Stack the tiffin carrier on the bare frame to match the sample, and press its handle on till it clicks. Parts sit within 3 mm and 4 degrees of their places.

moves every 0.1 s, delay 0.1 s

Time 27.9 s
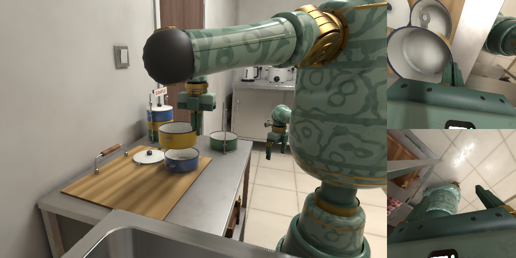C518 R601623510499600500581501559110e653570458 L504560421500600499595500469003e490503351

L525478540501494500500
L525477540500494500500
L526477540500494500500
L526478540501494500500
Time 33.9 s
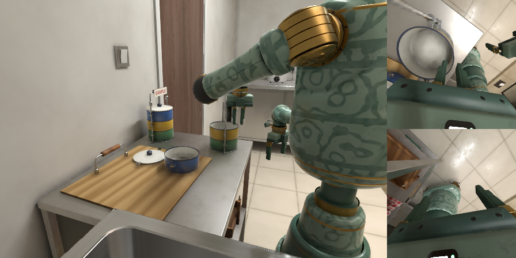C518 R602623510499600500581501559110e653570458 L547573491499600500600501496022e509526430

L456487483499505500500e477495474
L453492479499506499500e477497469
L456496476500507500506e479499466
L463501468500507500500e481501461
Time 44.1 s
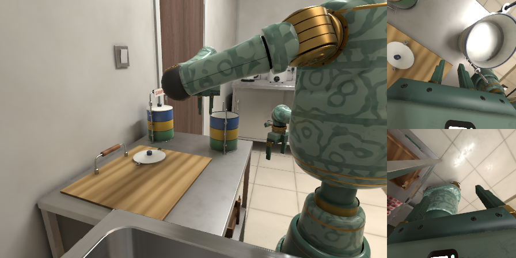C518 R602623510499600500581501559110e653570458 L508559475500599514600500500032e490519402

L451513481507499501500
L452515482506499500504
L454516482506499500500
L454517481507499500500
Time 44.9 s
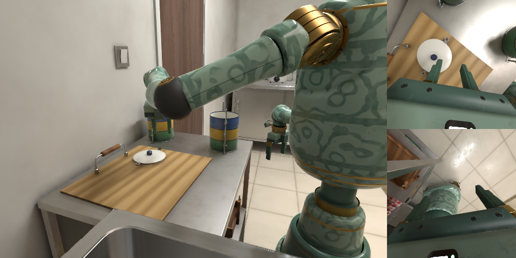C518 R602623510499600500581501559110e653570458 L466574458499595531600500502044e490524373

L470524491
L483521497
L493513500
L499506501
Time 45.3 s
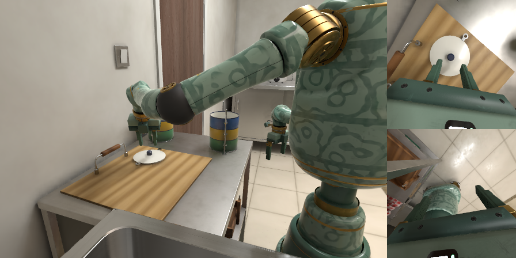C518 R601623510499600500581501559110e653570458 L455584454499594534600500502044e491527373

hold
L501500501
L500500501
hold
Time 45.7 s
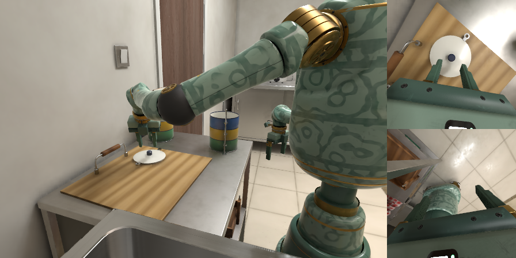C518 R602623510499600500581501559110e653570458 L454585455499594534600500503044e492528374

hold
hold
L501508504501499500500
L500516507
L500518507
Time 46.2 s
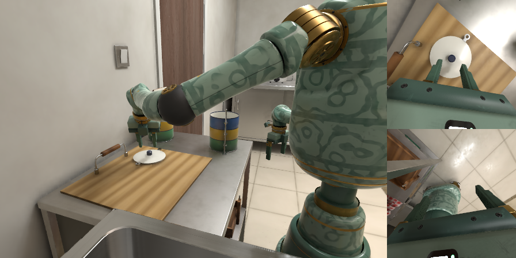C518 R602623510499600500581501559110e653570458 L454586456499594534600500503044e492528375

L500516506
L500513504
L501510503
L501505502
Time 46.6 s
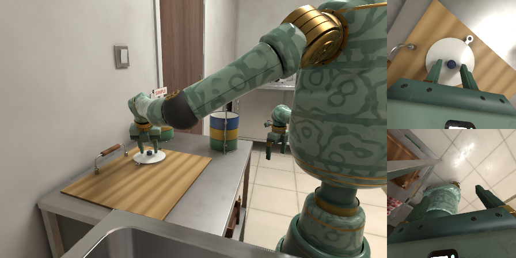C518 R602623510499600500581501559110e653570458 L454593458499594534600500503044e494532379

hold
hold
L500499499500500500460
L500500499500500500460
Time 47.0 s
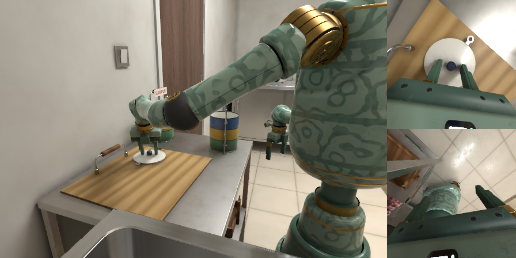C518 R602623510499600500581501559110e653570458 L454595459499594535600500503044e494533380

L500500500500500500467
hold
hold
hold
L505491502
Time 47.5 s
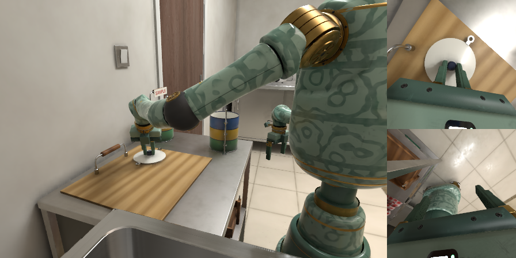C518 R602623510499600500581501559110e653570458 L454595459499594535600500503021e494533380

L511480504
L521472509
L531468513
L537467515500498500500
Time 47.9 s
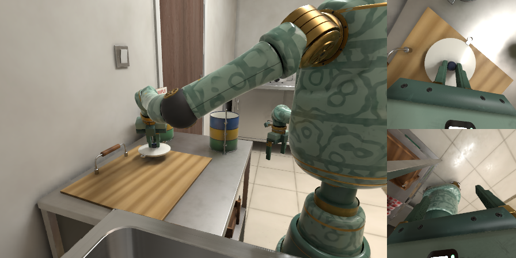C518 R602623510499600500581501559110e653570458 L461586462498594534600500504021e493530378

L538467516500496500500
L539468516500495499500
L539467517500493499500
L540468518500492499500
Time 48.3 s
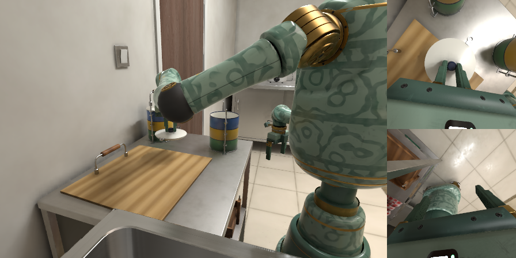C518 R602623510499600500581501559110e653570458 L478572469496594534599501511021e491527378

L540468518500492500500
L539468517500492500500
L539469518500492499500e500494531
L540470519499492499500
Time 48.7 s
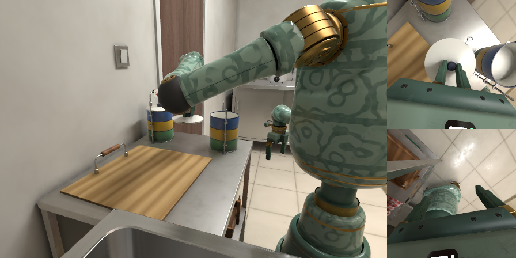C518 R602623510499600500581501559110e653570458 L495558476491594534597501524021e490524387

L541471519499492500500
L542474519500493500500
L544478519500494500500
L545483518500495500500
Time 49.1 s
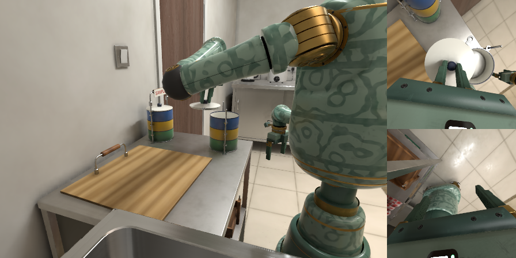C518 R602623510499600500581501559110e653570458 L513547485488594532594501535021e491519403

L544488516500497500500e513489537
L536495513
L525502509
L514503504
